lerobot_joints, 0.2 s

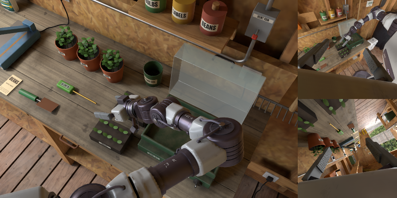R joints 82 78 -111 113 -11 5 87, 515 -279 246, 55 60 -58, -59 77 23, 104. L joints 86 59 -24 139 -59 28 -71, 353 78 628, 20 -90 -38, -96 -11 -25, 104. Torso joints 933. Camera -82 -305 1237, 51 -11 -85, -24 -97 -1
{"right_j1.pos": 81.8, "right_j2.pos": 78.3, "right_j3.pos": -111.2, "right_j4.pos": 112.8, "right_j5.pos": -11.1, "right_j6.pos": 4.8, "right_j7.pos": 87.4, "right_grip.pos": 100, "left_j1.pos": 85.9, "left_j2.pos": 59.1, "left_j3.pos": -24.3, "left_j4.pos": 139.3, "left_j5.pos": -58.8, "left_j6.pos": 28.2, "left_j7.pos": -71.1, "left_grip.pos": 100, "t1.pos": 933.3}

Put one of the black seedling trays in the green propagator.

{"right_j1.pos": 78.3, "right_j2.pos": 73.9, "right_j3.pos": -113.0, "right_j4.pos": 111.2, "right_j5.pos": -8.0, "right_j6.pos": 2.0, "right_j7.pos": 102.9, "right_grip.pos": 100, "left_j1.pos": 86.0, "left_j2.pos": 59.1, "left_j3.pos": -24.3, "left_j4.pos": 139.2, "left_j5.pos": -58.8, "left_j6.pos": 28.3, "left_j7.pos": -71.1, "left_grip.pos": 100, "t1.pos": 932.8}
